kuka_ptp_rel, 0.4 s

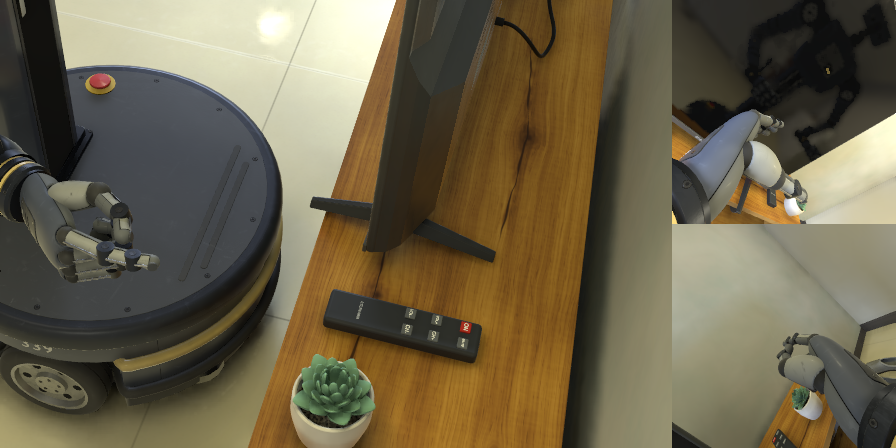R joints -48 49 -31 105 79 85 45, 244 -369 232, 97 26 3, 25 -96 14, 0, tips 33 81 93, 29 110 121, 6 40 65, -10 37 60, -22 36 58. L joints -36 23 -28 111 5 27 87, 294 34 255, 34 -94 10, -94 -34 -4, 96, tips 15 12 123, 21 -106 124, 4 -106 125, -13 -107 122, -28 -104 102. Torso joints 565. Camera 487 -922 975, -9 63 -77, 97 24 8

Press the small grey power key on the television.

R: PTP_REL {A1 1.37, A2 -1.75, A3 -1.26, A4 -0.53, A5 -1.01, A6 -1.85, A7 -4.49}
R: SET_thumb({thumb_x 0.5, thumb_y -3.1, thumb_z 0.7})
R: SET_middle({middle_x 0.0, middle_y 0.8, middle_z -1.1})
R: SET_little({little_x -0.2, little_y 1.8, little_z -3.1})
